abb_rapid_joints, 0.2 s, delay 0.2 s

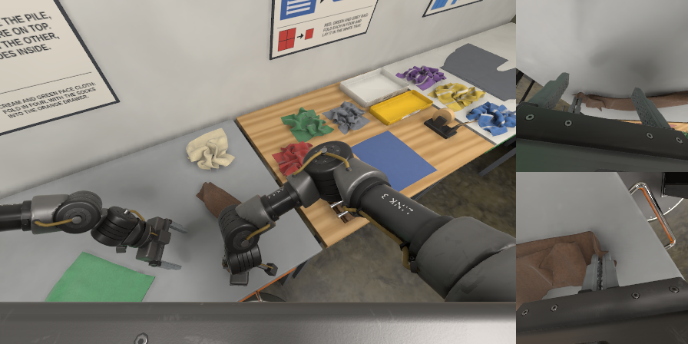R joints 64 -12 -119 100 -66 -35 111, 274 61 835, 6 12 -99, -100 2 -6, 4. L joints 57 60 -105 119 -33 -13 41, 322 241 878, 0 -50 -86, 100 0 0, 100. Torso joints 875. Base. Head 0 54. Camera 122 1 1561, 58 0 -81, 0 -100 0
T_ROB_R: MoveAbsJ [64.1,-11.8,-118.6,99.6,-65.8,-34.6,111.3], vmax, fine, tool0;
T_ROB_R: g_MoveTo 4.1;
T_ROB_L: MoveAbsJ [57.3,60.4,-104.6,119.4,-33.5,-12.8,41.1], vmax, fine, tool0;
T_ROB_L: g_MoveTo 99.5;
Set_torso [875.4];
Set_base [0.0,0.0,0.0];
Set_head [0.1,54.4];

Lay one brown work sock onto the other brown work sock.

T_ROB_R: MoveAbsJ [66.2,-10.0,-115.1,100.4,-66.3,-28.3,109.7], vmax, fine, tool0;
T_ROB_R: g_MoveTo 6.2;
